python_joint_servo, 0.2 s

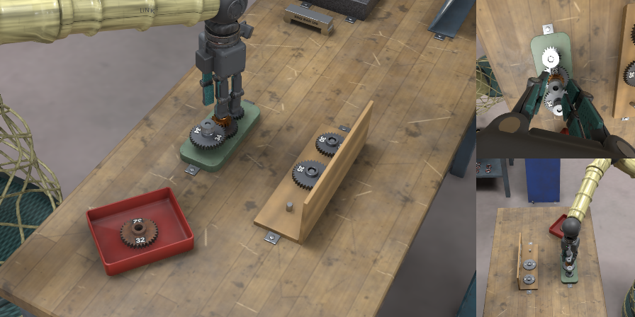R joints 123 10 62 88 -56 -73 0, 739 133 98, 0 -1 -100, 90 -43 0, 35. Torso joints 518. Base. Camera 1271 -795 1042, -33 61 -72, 87 49 2
arm.servo_j([2.140, 0.166, 1.089, 1.537, -0.973, -1.278, 0.008])
arm.gripper.move(0.035)
torso.move(0.518)
base.move(0.000, 0.000, 0.000)

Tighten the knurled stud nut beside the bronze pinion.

arm.servo_j([2.089, 0.188, 1.157, 1.535, -1.034, -1.327, -0.436])
